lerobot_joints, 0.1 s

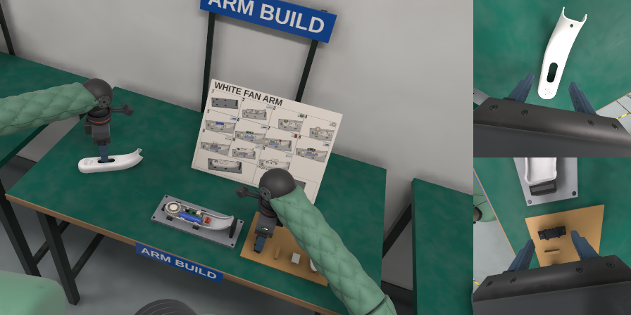R joints -46 57 57 136 77 -109 -34, 360 -609 56, 1 0 -100, 78 -62 1, 72. L joints 93 -1 -97 72 95 -84 153, 804 -272 73, 0 0 -100, -99 16 0, 70. Torso joints 559. Base. Camera -143 -172 964, 61 -38 -69, -41 -90 13
{"right_j1.pos": -46.0, "right_j2.pos": 57.1, "right_j3.pos": 56.8, "right_j4.pos": 136.1, "right_j5.pos": 77.5, "right_j6.pos": -109.2, "right_j7.pos": -33.7, "right_grip.pos": 65, "left_j1.pos": 93.2, "left_j2.pos": -1.1, "left_j3.pos": -97.0, "left_j4.pos": 71.5, "left_j5.pos": 95.1, "left_j6.pos": -84.1, "left_j7.pos": 152.8, "left_grip.pos": 63, "t1.pos": 559.2, "forward.pos": 0.0, "left.pos": 0.0, "turn_left.pos": 0.0}

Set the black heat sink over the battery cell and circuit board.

{"right_j1.pos": -46.4, "right_j2.pos": 57.0, "right_j3.pos": 55.1, "right_j4.pos": 135.8, "right_j5.pos": 76.2, "right_j6.pos": -108.1, "right_j7.pos": -34.3, "right_grip.pos": 65, "left_j1.pos": 93.2, "left_j2.pos": -1.1, "left_j3.pos": -97.0, "left_j4.pos": 71.5, "left_j5.pos": 95.1, "left_j6.pos": -84.1, "left_j7.pos": 152.8, "left_grip.pos": 63, "t1.pos": 559.2, "forward.pos": 0.1, "left.pos": 0.0, "turn_left.pos": 0.0}
